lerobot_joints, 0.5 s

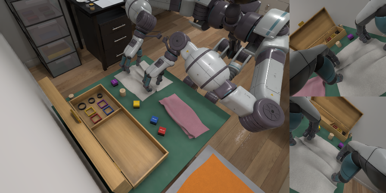R joints 130 68 -85 131 60 -76 63, 678 -244 33, 2 -2 -100, 100 5 2, 59, tips 21 19 154, 30 97 154, 6 98 154. L joints 117 26 -71 121 48 -101 75, 686 -63 33, 1 2 -100, -99 13 -1, 39, tips 22 -29 153, 30 -88 155, 6 -88 154. Torso joints 208. Base. Camera 1132 333 675, -43 -45 -78, -74 68 2
{"right_j1.pos": 130.4, "right_j2.pos": 68.1, "right_j3.pos": -84.7, "right_j4.pos": 131.0, "right_j5.pos": 60.2, "right_j6.pos": -76.5, "right_j7.pos": 62.6, "right_grip.pos": 49, "right_thumb_x.pos": 21.3, "right_thumb_y.pos": 18.6, "right_thumb_z.pos": 153.5, "right_index_x.pos": 29.8, "right_index_y.pos": 97.4, "right_index_z.pos": 154.3, "right_middle_x.pos": 6.2, "right_middle_y.pos": 98.0, "right_middle_z.pos": 154.4, "left_j1.pos": 117.1, "left_j2.pos": 26.4, "left_j3.pos": -71.2, "left_j4.pos": 120.9, "left_j5.pos": 48.4, "left_j6.pos": -100.9, "left_j7.pos": 74.7, "left_grip.pos": 33, "left_thumb_x.pos": 21.6, "left_thumb_y.pos": -28.6, "left_thumb_z.pos": 153.2, "left_index_x.pos": 30.2, "left_index_y.pos": -87.7, "left_index_z.pos": 154.6, "left_middle_x.pos": 5.7, "left_middle_y.pos": -87.7, "left_middle_z.pos": 154.5, "t1.pos": 208.3, "forward.pos": 0.0, "left.pos": 0.0, "turn_left.pos": 0.0}

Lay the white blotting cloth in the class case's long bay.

{"right_j1.pos": 129.0, "right_j2.pos": 68.3, "right_j3.pos": -85.2, "right_j4.pos": 131.1, "right_j5.pos": 58.7, "right_j6.pos": -75.7, "right_j7.pos": 63.0, "right_grip.pos": 50, "right_thumb_x.pos": 21.4, "right_thumb_y.pos": 18.5, "right_thumb_z.pos": 153.3, "right_index_x.pos": 29.8, "right_index_y.pos": 98.1, "right_index_z.pos": 154.2, "right_middle_x.pos": 6.2, "right_middle_y.pos": 97.2, "right_middle_z.pos": 154.0, "left_j1.pos": 116.0, "left_j2.pos": 26.6, "left_j3.pos": -71.9, "left_j4.pos": 121.1, "left_j5.pos": 47.0, "left_j6.pos": -100.2, "left_j7.pos": 74.8, "left_grip.pos": 33, "left_thumb_x.pos": 21.8, "left_thumb_y.pos": -27.6, "left_thumb_z.pos": 153.5, "left_index_x.pos": 29.8, "left_index_y.pos": -88.0, "left_index_z.pos": 154.1, "left_middle_x.pos": 5.7, "left_middle_y.pos": -87.5, "left_middle_z.pos": 154.4, "t1.pos": 208.2, "forward.pos": 0.1, "left.pos": 0.1, "turn_left.pos": 0.0}
